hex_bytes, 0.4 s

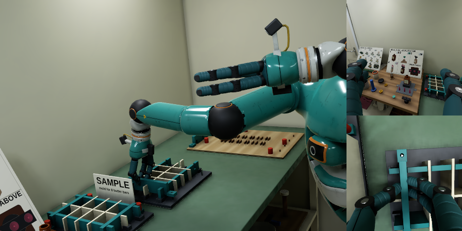R -166 526 1262, -15 98 15, 54 -4 84, 6, tips 0 -12 144, 12 11 146, -12 11 146. L 51 134 734, -98 7 21, 21 8 97, 126, tips 0 75 145, 12 -74 147, -12 -74 147. Base. Camera 1394, -3 25 97, 99 11 0

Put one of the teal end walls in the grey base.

7EA800875800800800FFF800800800800800800800800800800800800800800800000800800800800800800800800800800800800
